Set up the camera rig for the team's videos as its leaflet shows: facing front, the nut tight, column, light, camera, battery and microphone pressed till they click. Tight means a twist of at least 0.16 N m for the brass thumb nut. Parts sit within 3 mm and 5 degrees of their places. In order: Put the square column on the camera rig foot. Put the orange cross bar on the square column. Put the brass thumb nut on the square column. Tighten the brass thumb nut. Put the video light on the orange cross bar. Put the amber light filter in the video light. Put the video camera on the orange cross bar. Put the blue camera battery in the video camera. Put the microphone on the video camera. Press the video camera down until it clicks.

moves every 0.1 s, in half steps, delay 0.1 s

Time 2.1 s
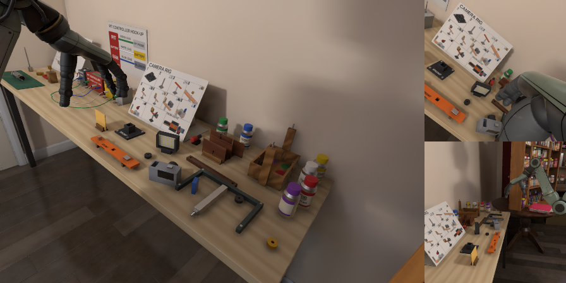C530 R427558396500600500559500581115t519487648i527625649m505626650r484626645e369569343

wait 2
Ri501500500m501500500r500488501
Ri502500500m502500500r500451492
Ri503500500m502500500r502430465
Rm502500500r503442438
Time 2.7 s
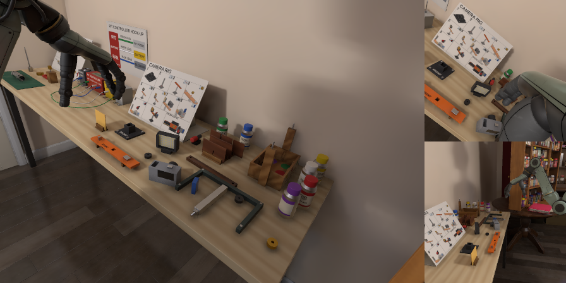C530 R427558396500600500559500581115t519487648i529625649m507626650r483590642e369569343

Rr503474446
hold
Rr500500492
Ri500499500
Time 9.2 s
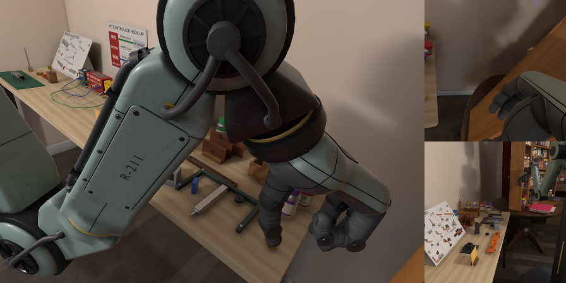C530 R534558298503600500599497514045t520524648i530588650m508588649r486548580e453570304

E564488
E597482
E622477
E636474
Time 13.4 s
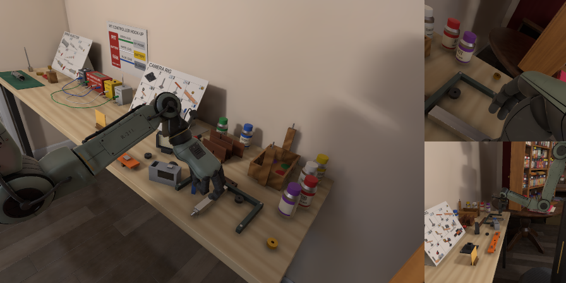C530 R508617383509599511579500438045t520524648i530588650m508588649r486548580e420580330

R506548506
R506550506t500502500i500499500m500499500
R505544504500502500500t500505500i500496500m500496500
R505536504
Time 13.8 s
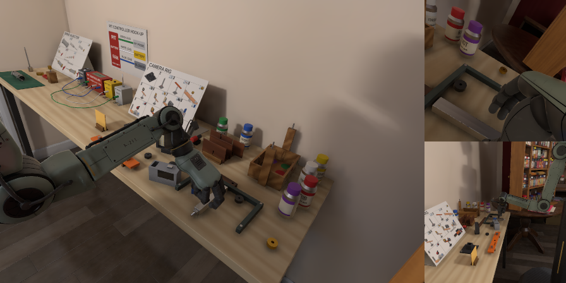C530 R509627384508599511579500438044t520524648i530588650m508588649r486548580e420580330

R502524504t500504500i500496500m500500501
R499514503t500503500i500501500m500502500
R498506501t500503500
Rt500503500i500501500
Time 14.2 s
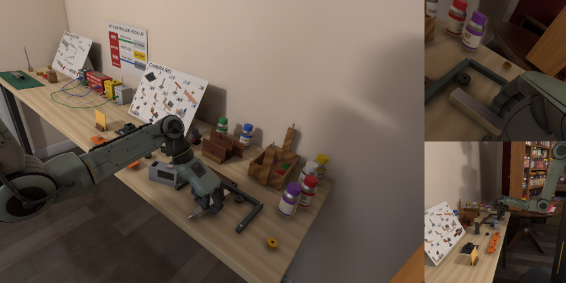C530 R510633385509599511578500438037t520530648i531586650m508586650r486548580e420580331

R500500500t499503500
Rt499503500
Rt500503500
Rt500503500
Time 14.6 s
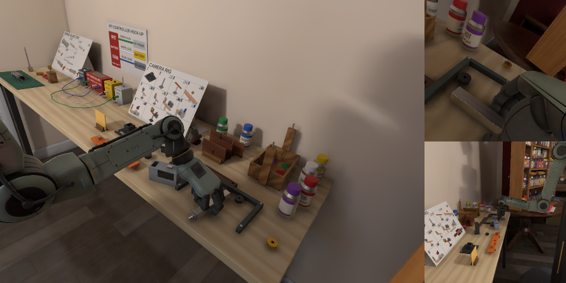C530 R510633385509599511578500438035t519533648i531588650m508587649r486548580e420580331

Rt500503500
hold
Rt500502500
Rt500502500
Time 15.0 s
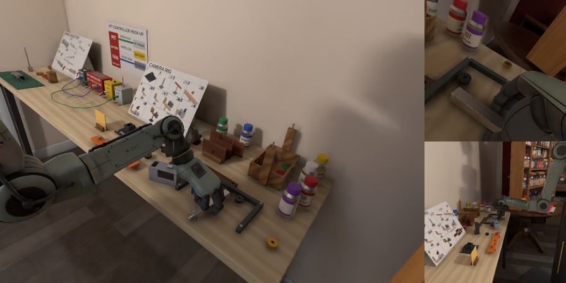C530 R510633385509599511578500438031t520537648i531588650m508587649r486548580e420580331

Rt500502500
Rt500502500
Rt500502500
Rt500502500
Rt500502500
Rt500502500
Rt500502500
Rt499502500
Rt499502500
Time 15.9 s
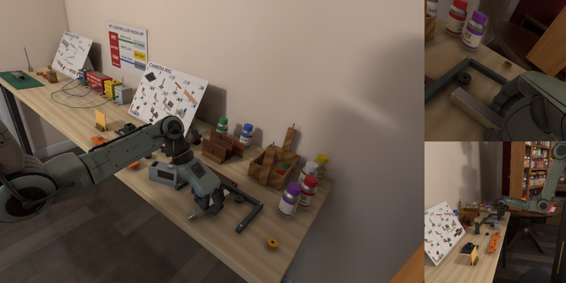C530 R510633385509599511578500438026t520542648i531588650m508587649r486548580e420580331

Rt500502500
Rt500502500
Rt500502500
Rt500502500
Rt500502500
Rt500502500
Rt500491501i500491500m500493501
